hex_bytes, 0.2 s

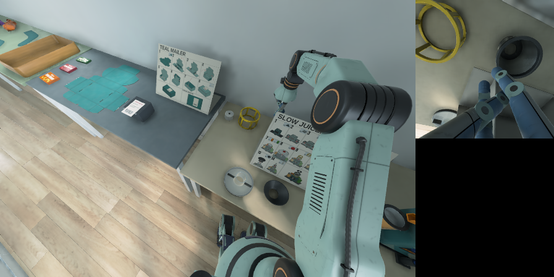R 358 535 512, 1 100 -1, 80 -1 -60, 30, tips 0 34 130, 13 13 155, -15 8 156. Base. Camera 1462, 0 85 53, 100 0 0

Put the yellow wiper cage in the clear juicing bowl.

7CF5E98F87F47F87E8CB0800800800800800800800800800800800800
